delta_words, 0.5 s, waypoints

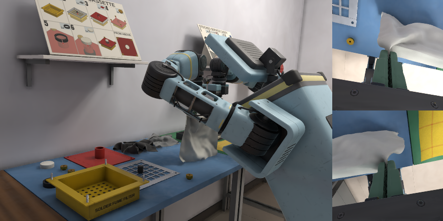R 247 180 1274, 1 100 0, 67 0 74, 2. L 123 176 1137, 1 100 0, 66 -1 75, 2. Base. Camera 410, 1 15 99, 100 -4 0

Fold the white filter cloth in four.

R left 22 down 30 away 20 tipaway 0 close 2 L left 22 down 30 away 20 tipaway 0 close 2 B500500500
